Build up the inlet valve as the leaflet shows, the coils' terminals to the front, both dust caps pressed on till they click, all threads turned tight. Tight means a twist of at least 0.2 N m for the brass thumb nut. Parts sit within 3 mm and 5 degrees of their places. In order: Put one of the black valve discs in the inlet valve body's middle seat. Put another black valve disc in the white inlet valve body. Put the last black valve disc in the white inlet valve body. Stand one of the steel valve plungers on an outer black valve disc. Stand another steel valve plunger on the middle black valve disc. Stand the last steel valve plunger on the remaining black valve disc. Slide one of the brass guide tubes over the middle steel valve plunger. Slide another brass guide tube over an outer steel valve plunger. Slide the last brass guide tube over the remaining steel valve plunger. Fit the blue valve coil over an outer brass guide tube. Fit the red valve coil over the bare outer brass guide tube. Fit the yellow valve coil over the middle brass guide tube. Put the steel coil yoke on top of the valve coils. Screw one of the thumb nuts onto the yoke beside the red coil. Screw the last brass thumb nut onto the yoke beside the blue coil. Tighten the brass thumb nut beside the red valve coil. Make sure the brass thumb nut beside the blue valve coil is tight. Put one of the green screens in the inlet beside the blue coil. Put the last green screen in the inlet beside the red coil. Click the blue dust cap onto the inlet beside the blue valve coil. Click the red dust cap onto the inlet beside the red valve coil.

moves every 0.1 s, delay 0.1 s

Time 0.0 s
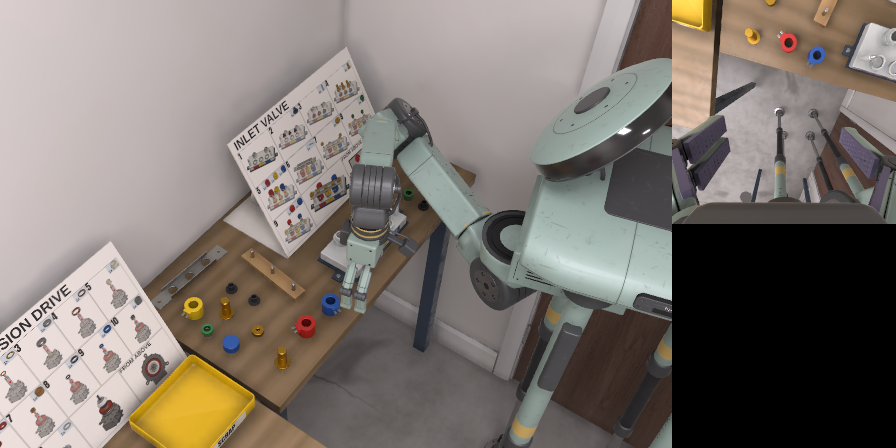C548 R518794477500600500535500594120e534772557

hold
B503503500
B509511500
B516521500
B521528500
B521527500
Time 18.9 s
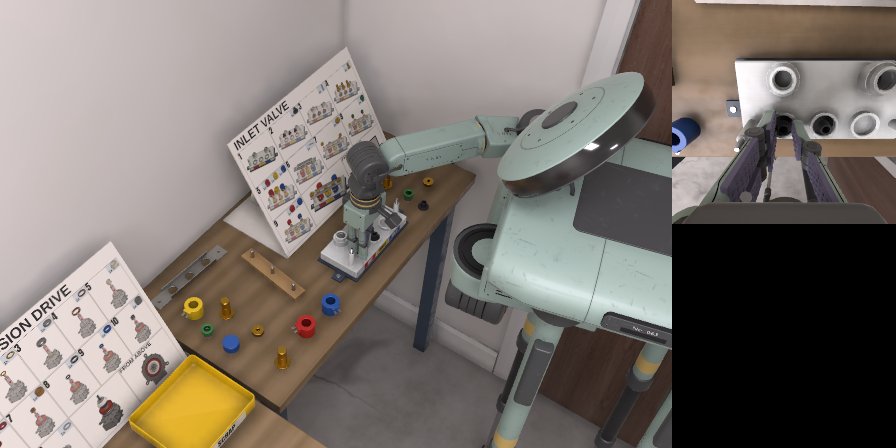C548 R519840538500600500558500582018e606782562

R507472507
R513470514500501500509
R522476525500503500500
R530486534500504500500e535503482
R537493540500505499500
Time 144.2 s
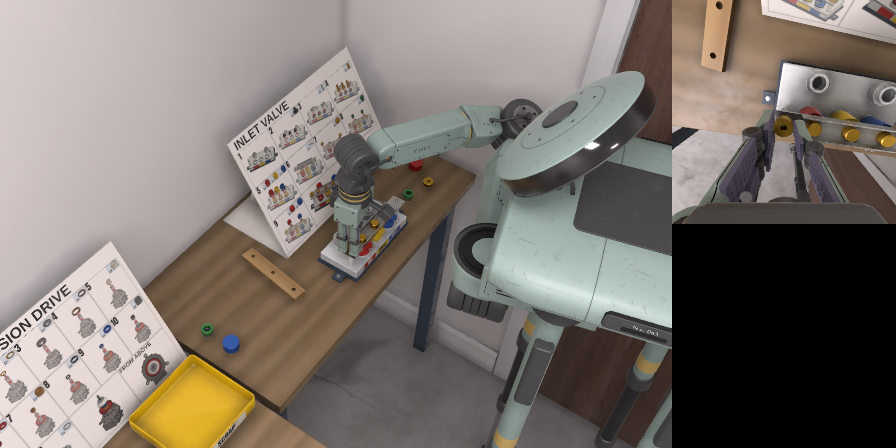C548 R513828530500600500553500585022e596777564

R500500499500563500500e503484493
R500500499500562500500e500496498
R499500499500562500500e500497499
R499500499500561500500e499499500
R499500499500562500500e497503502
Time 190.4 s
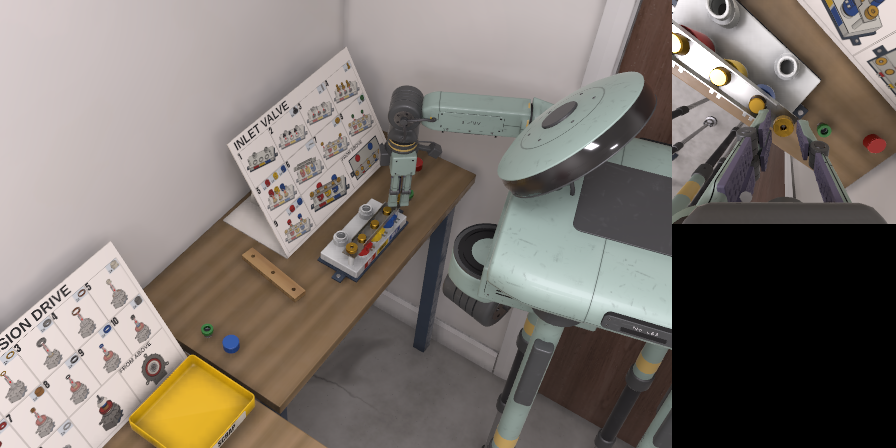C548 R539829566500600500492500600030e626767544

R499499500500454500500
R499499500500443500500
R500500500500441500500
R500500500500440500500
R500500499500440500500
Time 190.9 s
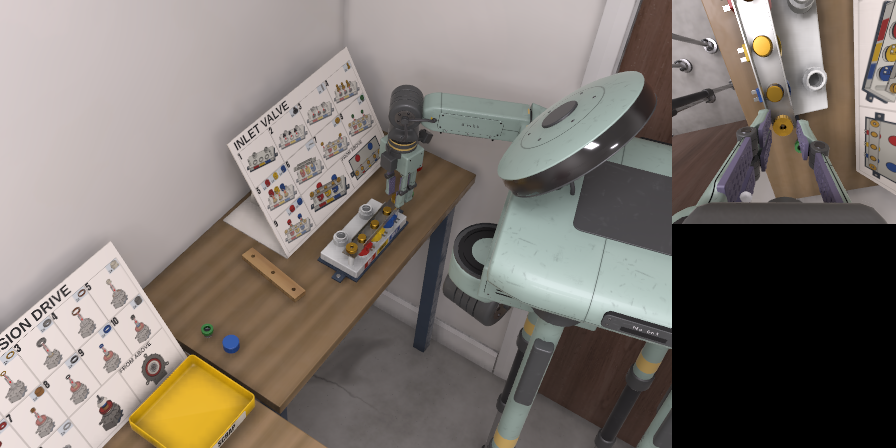C548 R539828567500600500426500567030e627776548

R500500500500440500500e499507503
R500500500500440499500
R500500500500442500500e500497499
R500500499500440500500
R501500500500440500500e500495498
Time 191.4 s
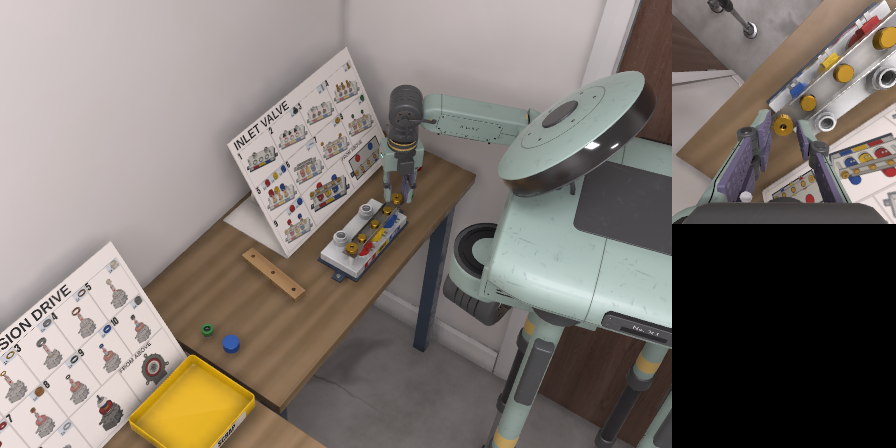C548 R539828566500600500405500469030e626782550

R500500500500440500500
R500500500500440500500e500497499
R500500500500439500500e500500500
R500500500500440500500e500494498
R500500500500441500500e500500500
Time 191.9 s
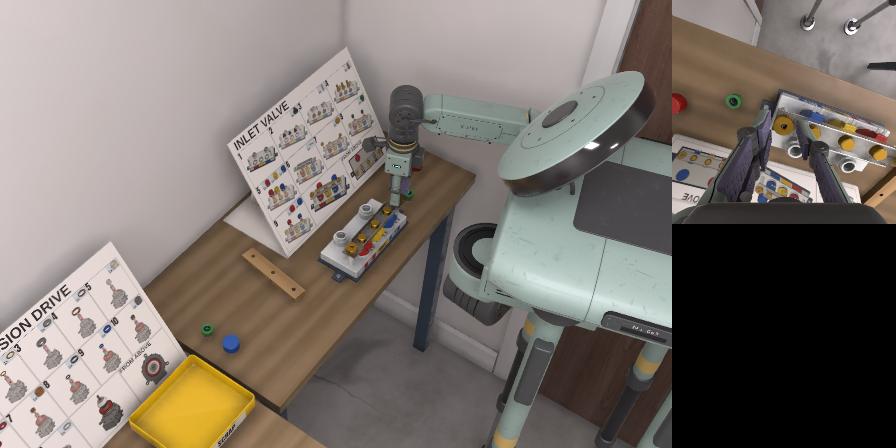C548 R539828566500600500483500401030e626781550

R500500500500441500500e500501500
R500500500500444500500e501499499
R500503500500464500500
R500505500500486500500
R500506500
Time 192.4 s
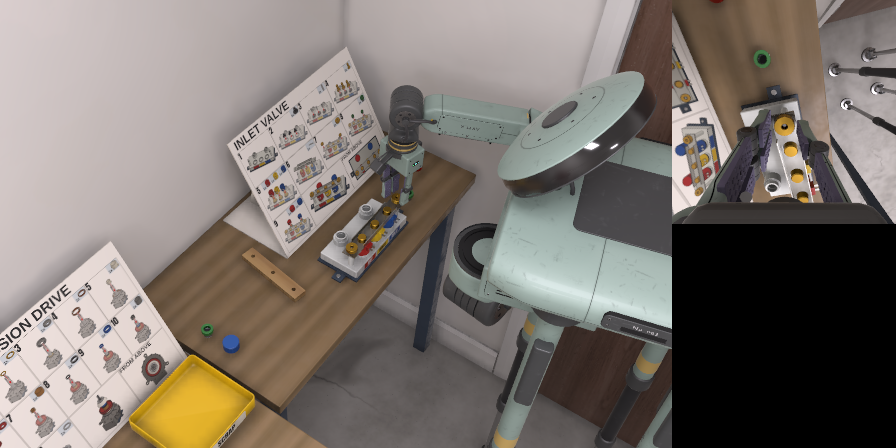C548 R539828566500600500569500428030e627781550

R500505500
hold
R500501500
R500501500
hold
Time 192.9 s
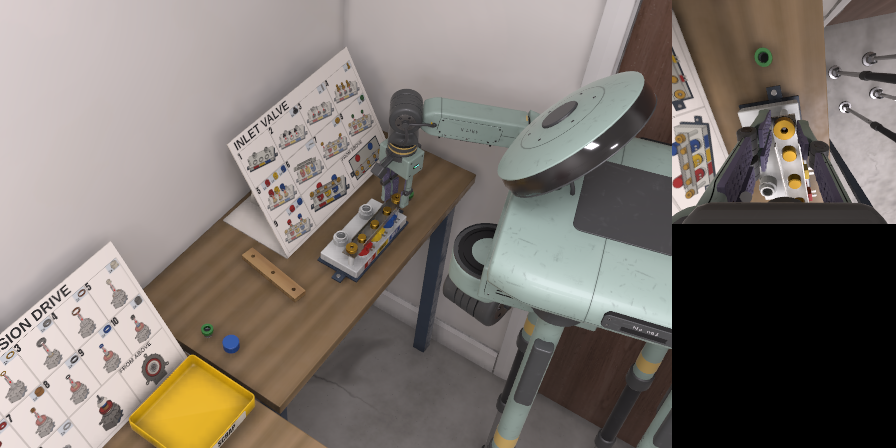C548 R539831566500600500571500429030e627782550

hold
hold
R500500500500500500470
hold
hold
hold
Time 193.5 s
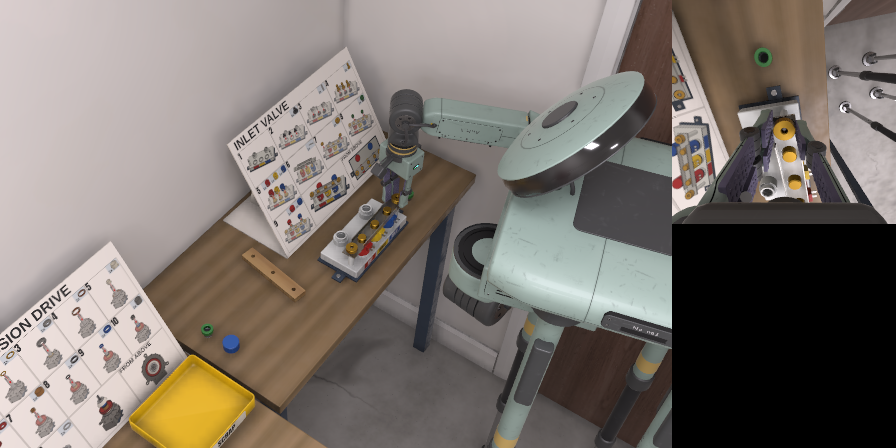C548 R539831566500600500571500429023e627783550

hold
hold
hold
hold
R500500501500510500500
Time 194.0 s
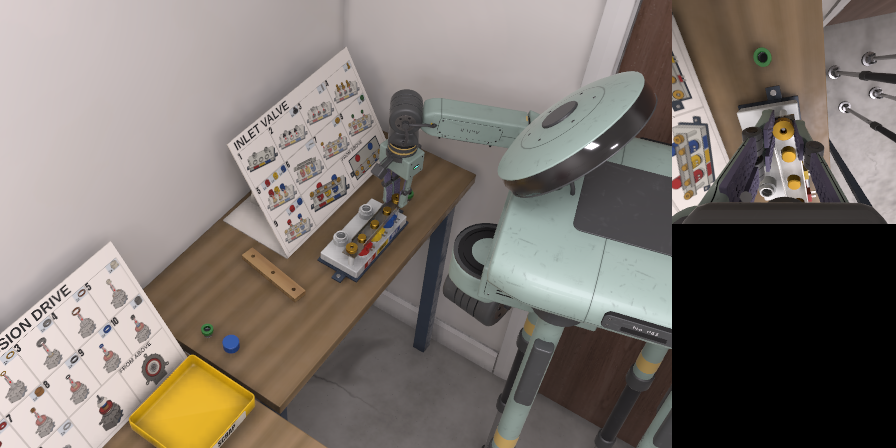C548 R539831566500600500571500429022e627783550

R500500501500529500500
R500500501500544500500
R500500501500549500500
R500500501500549500500
R500499501500550500500
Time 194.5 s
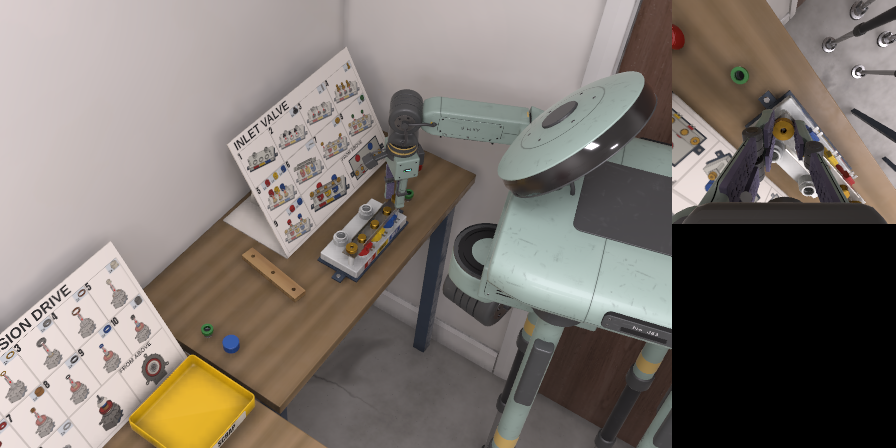C548 R539831566500600500519500402022e627777548

R500499501500551500500
R500499500500549500500e500495498
R500499500500549500500
R500499500500550500500e500502501
R500499500500548500500e500500500
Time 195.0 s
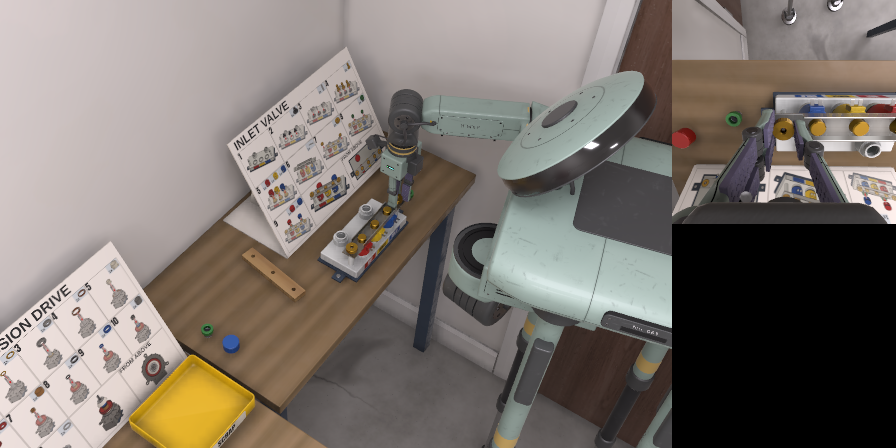C548 R539831566500600500435500424022e627771546

R500499500500548500500e500501500
R500499500500549500500e500500500
R500499500500549500500e500497499
R500499500500548500500e500501501
R500499500500549500500e500498499
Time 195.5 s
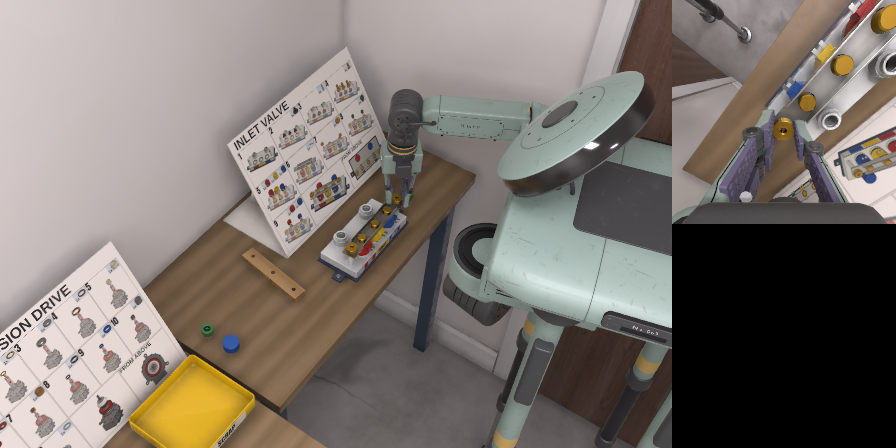C548 R539831566500600500400500500022e627771546

R500499500500538500500
R500499500500520500500
R500499499500506500500
hold
hold
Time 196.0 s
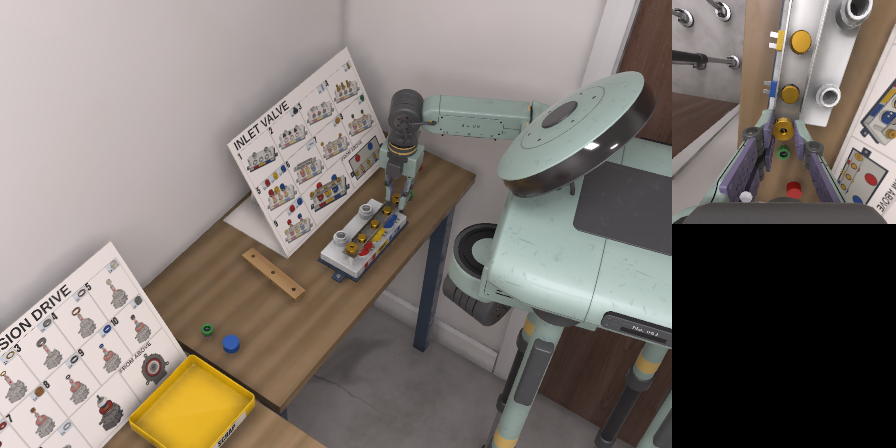C548 R539831567500600500409500542022e627769545

hold
R500499500500500500510
R500499499500500500505
hold
hold
R500499500
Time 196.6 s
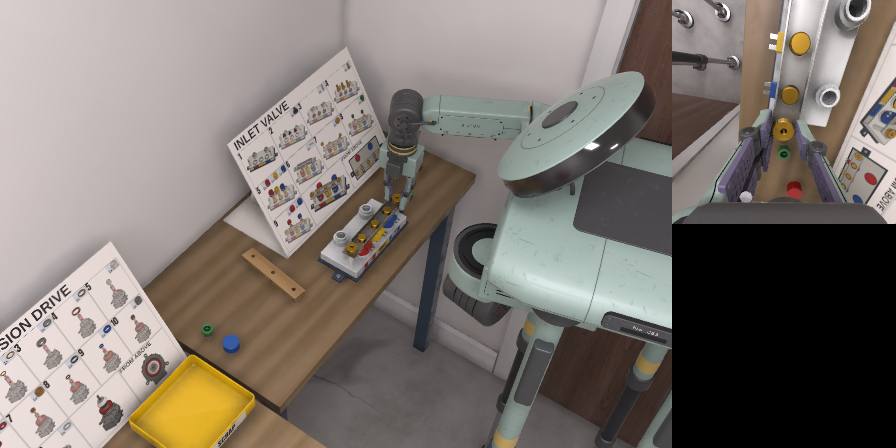C548 R539831566500600500410500543027e627769545

R500496500
R500494500e500501501
R500493501e500505503
R500495501500488500503e500513506
R500498500500466500500
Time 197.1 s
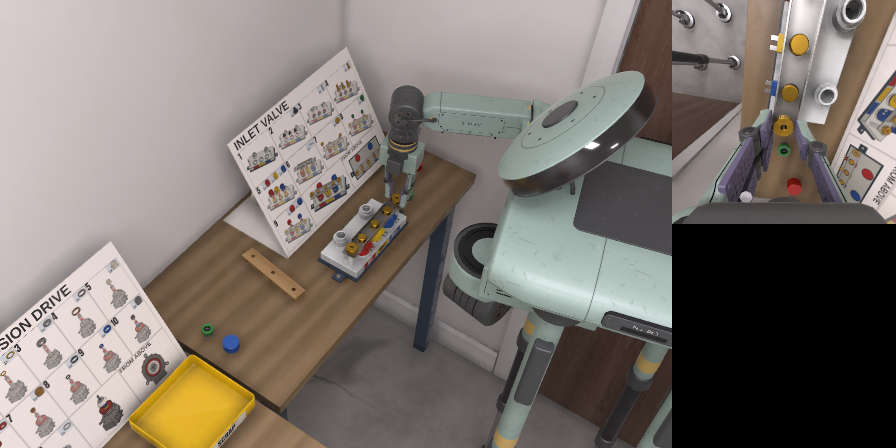C548 R539828566500600500409500541027e627770545

R500501500500451500500
R500501500500446500500
R500501500500444499500
R500500500500444500500e499513505
R499500500500444500500e499504502
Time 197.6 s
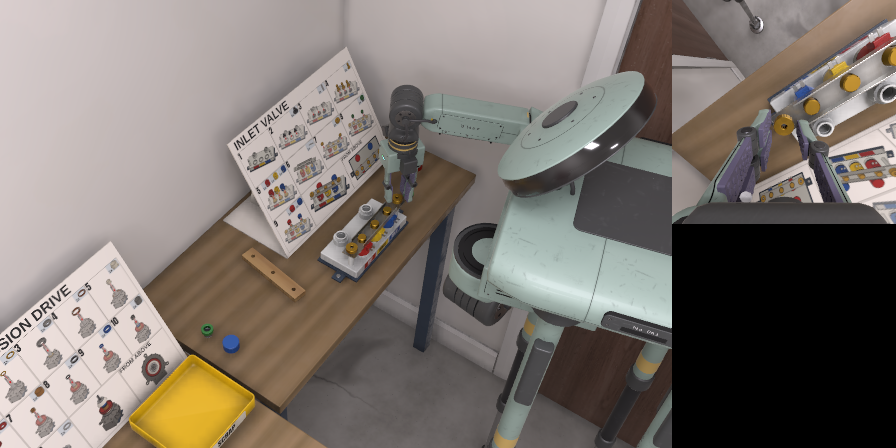C548 R539828566500600500410500455030e627780549

R500500500500444500500
R500500499500444500500e501498499
R500500500500445500500
R501499500501445500500e500495498
R500500500500443500500e500500500
